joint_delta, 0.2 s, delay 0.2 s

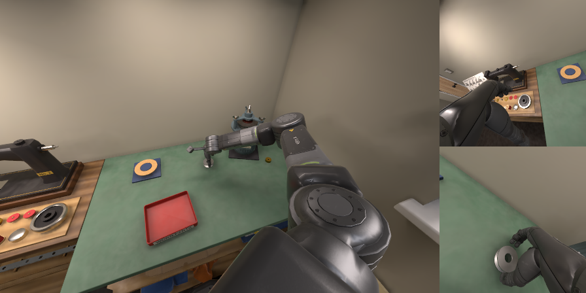R joints 74 59 -103 84 -140 50 -95, 531 -434 31, 0 0 -100, 85 -53 0, 65, tips 15 5 125, 24 85 126, 6 85 126, -10 42 58, -22 41 52. L joints 112 37 -86 95 -103 86 -122, 531 146 418, 0 0 -100, -100 0 0, 96, tips 15 12 123, 21 -106 124, 4 -106 125, -13 -107 122, -28 -104 102. Torso joints 347. Base. Head -44 40. Camera 59 -60 648, 54 -53 -65, -69 -72 1

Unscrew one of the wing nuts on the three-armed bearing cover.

R589536517565563627495510t500497500i500505500m500506499r500499507l500499505 L499501499501499499501500 T501 B500500500
